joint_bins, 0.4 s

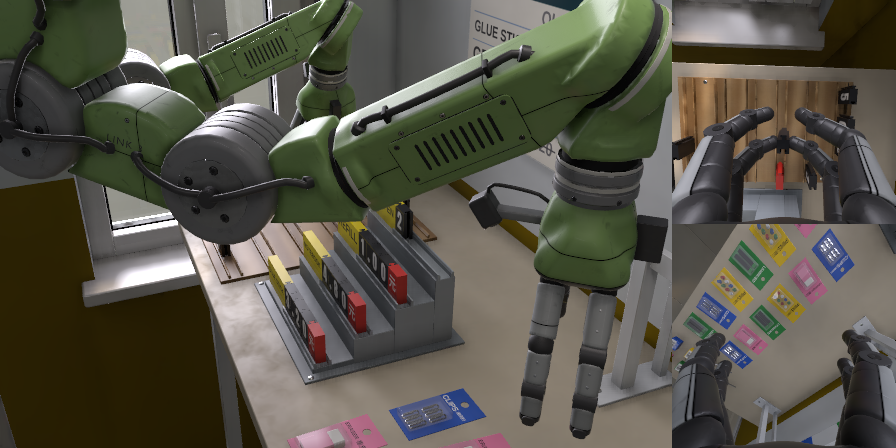R joints 49 -22 85 56 105 165 22, 336 -491 1052, 0 0 -100, 83 56 0, 126, tips 18 -74 147, 18 74 147, -18 74 147, -18 -74 147. L joints -10 -8 57 59 112 134 -58, 523 193 963, 8 29 -95, 98 -22 1, 22, tips 19 19 146, 18 -19 147, -18 -13 144, -18 12 144. Torso joints 806. Base. Camera -81 -791 1429, 48 75 -46, 84 -55 -2

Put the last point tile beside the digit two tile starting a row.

128 128 128 128 128 128 128 255 128 128 128 128 128 128 128 128 128 128 128 128 91 132 161 104 89 176 122 45 128 128 128 128 128 128 128 128 128 128 128 128 128 128 128 128
